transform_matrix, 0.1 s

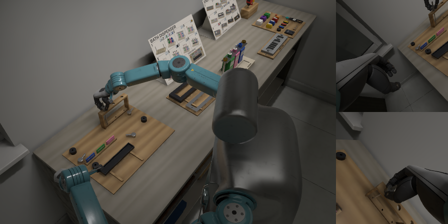R 704 -317 140, 0 0 -100, 98 -21 0, 9, tips 15 34 124, 24 59 126, 6 57 125. L 619 174 224, 0 0 -100, -92 39 0, 27, tips 15 -26 124, 24 -68 125, 7 -68 125. Base. Camera 175 592 1139, 15 -68 -72, -98 -22 1
right matrix: 0.209 0.978 -0.001 0.704 0.978 -0.209 -0.005 -0.317 -0.005 0.000 -1.000 0.140; gripper: 0.009; thumb: 0.015 0.034 0.124; index: 0.024 0.059 0.126; middle: 0.006 0.057 0.125
left matrix: -0.392 -0.920 0.005 0.619 -0.920 0.392 0.003 0.174 -0.004 -0.004 -1.000 0.224; gripper: 0.027; thumb: 0.015 -0.026 0.124; index: 0.024 -0.068 0.125; middle: 0.007 -0.068 0.125
base: 0.000 0.000 0.000

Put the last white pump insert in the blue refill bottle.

right matrix: 0.209 0.978 -0.002 0.704 0.978 -0.209 -0.004 -0.317 -0.005 -0.001 -1.000 0.154; gripper: 0.000; thumb: 0.016 0.040 0.123; index: 0.023 0.054 0.125; middle: 0.006 0.054 0.124
left index: 0.024 -0.067 0.125
